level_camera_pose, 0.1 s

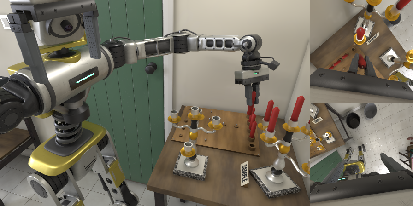R -143 116 349, 0 100 0, -46 0 -89, 110. L 347 408 706, 10 96 -27, -95 1 -32, 17. Base. Camera 648, -2 50 87, 100 3 0
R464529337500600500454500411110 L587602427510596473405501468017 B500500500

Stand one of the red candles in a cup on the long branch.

L576593420510596472405500468011
